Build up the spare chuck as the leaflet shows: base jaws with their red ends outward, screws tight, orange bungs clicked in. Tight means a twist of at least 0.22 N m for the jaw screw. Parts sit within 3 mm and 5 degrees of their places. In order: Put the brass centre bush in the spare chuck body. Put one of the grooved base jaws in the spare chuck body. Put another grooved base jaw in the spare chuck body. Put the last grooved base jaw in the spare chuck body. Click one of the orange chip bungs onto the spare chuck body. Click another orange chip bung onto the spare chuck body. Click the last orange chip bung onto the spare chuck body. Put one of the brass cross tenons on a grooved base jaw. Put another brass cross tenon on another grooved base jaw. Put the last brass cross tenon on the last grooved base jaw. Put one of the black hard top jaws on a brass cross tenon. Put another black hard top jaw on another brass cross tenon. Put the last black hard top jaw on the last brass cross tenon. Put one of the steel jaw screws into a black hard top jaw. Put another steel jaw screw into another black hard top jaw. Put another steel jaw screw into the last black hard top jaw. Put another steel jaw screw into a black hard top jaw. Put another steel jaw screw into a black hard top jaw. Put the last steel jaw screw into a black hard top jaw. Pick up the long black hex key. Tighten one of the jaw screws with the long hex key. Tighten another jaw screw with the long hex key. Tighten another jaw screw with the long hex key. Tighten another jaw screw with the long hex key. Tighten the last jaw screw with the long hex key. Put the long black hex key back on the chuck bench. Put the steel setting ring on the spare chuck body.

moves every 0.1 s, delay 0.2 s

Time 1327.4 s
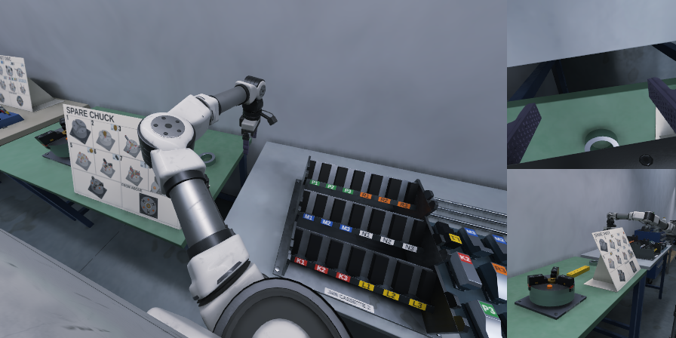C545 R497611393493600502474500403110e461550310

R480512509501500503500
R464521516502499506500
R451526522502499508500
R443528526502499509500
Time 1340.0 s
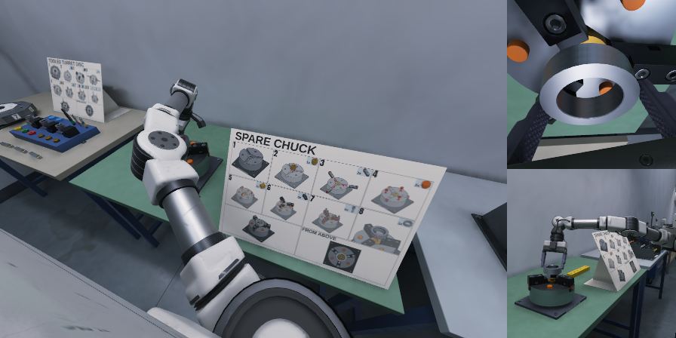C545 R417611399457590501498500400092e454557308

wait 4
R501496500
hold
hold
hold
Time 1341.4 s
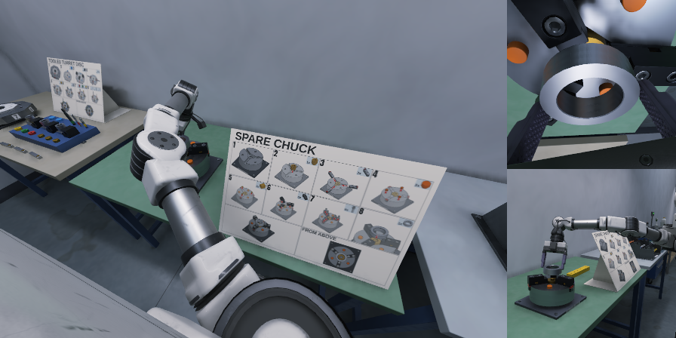C545 R417612399457590501498500400092e454557308

hold
R501499500
hold
hold
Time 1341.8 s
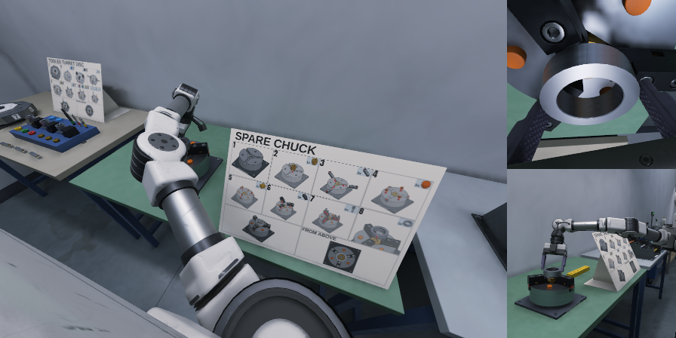C545 R416614399456590501498500400092e454558308

R500498499
R500500499
R500502499
R501503500
R501503500
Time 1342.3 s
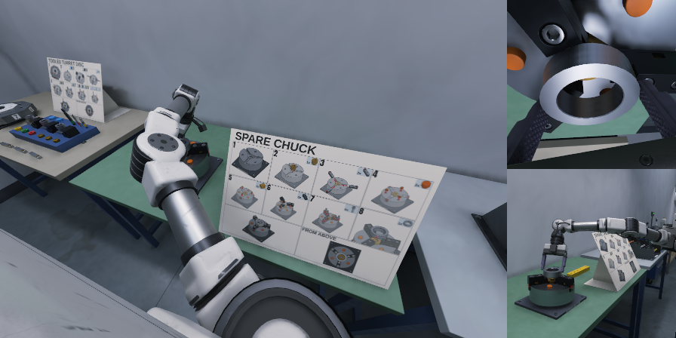C545 R416615399456590501498500400092e454558308

R501502500
hold
hold
hold
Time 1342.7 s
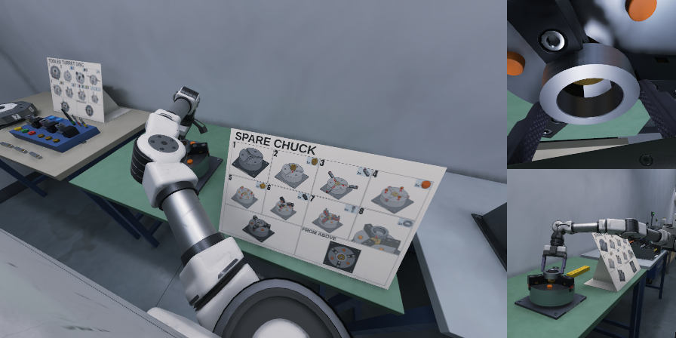C545 R416617399456590501498500400092e453559308

hold
R501497499
hold
R500497500
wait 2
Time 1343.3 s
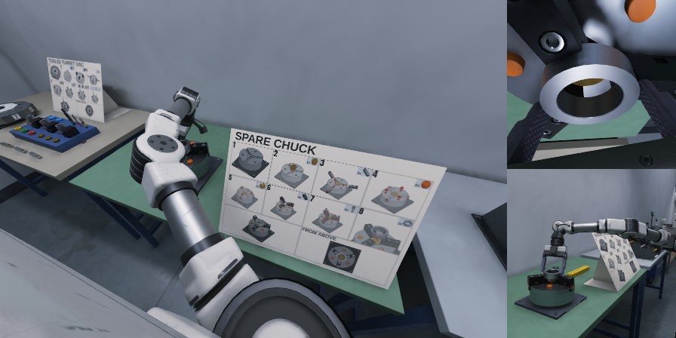C545 R417617399456590501498500400092e453559308

R500499499500500500515
hold
hold
hold
hold
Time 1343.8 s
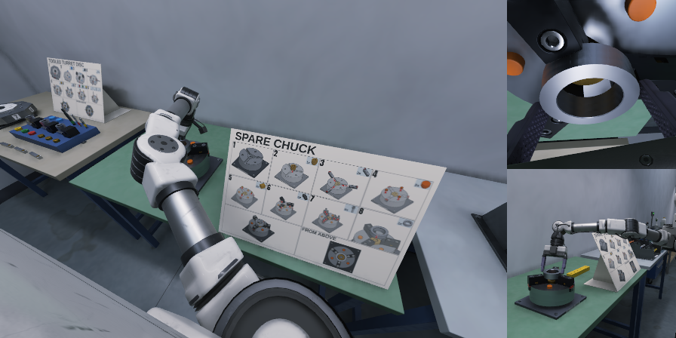C545 R416617399456590501498500400101e453559308

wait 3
R500501500
hold
R500501500
hold
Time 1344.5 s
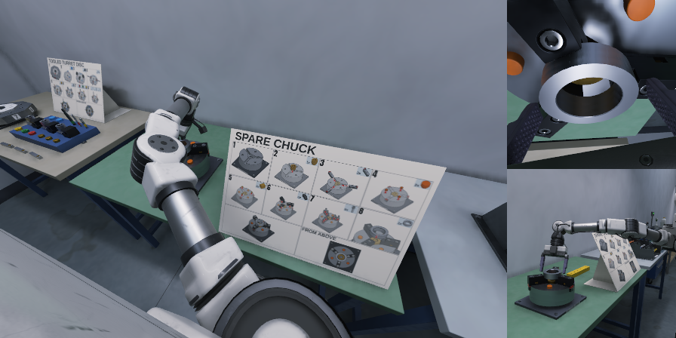C545 R416617399456590501498500400107e453559308

hold
R500495500
R500488500
R500475501
R500464500
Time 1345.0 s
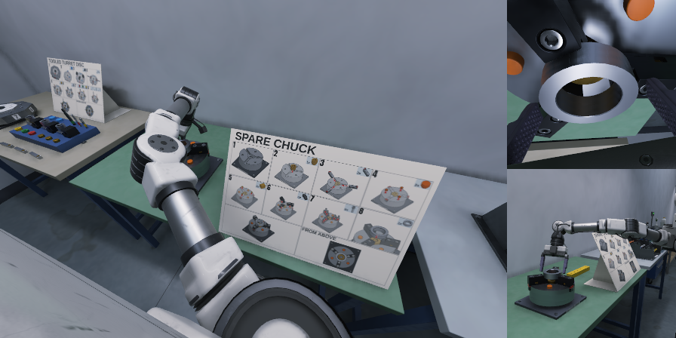C545 R416616399456590501498500400107e453559308

R501457500
R500456500
R500464500
R500475500
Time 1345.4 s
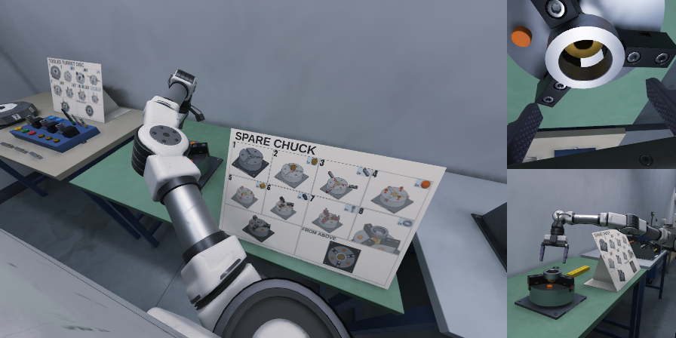C545 R417601399456590501497500400107e456554309

R500488500
R500496500
hold
hold
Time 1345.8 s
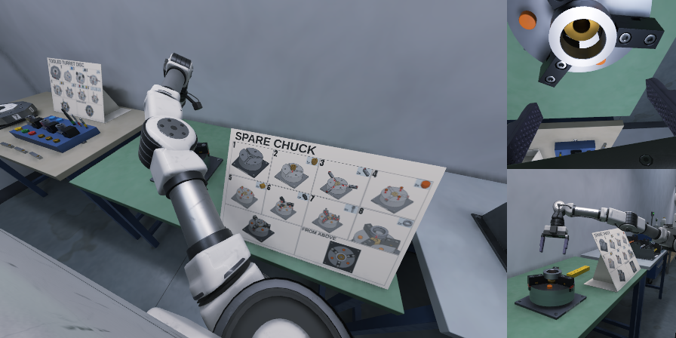C545 R417592399456590501498500400107e460551310

hold
hold
hold
hold
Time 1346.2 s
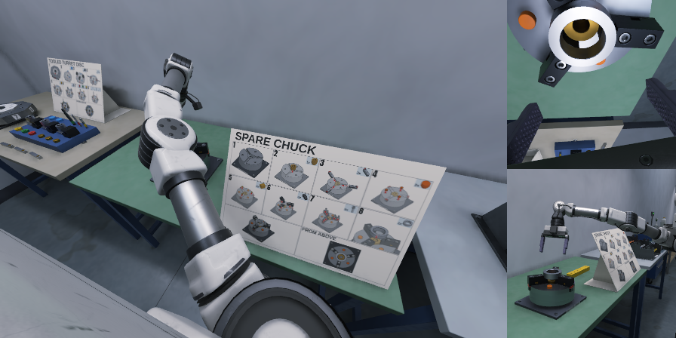C545 R416592399456590501498500400107e460551310

hold
hold
hold
hold
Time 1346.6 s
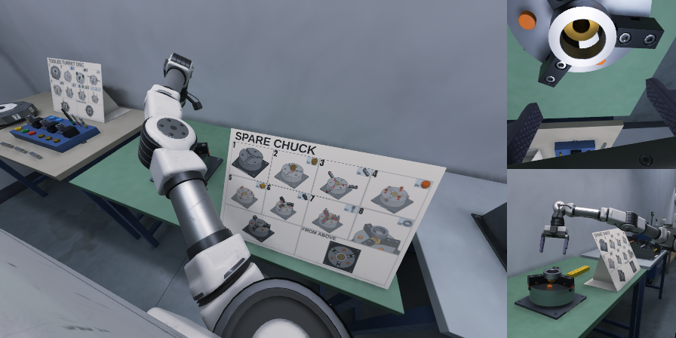C545 R417592399456590501498500400107e460551310

done
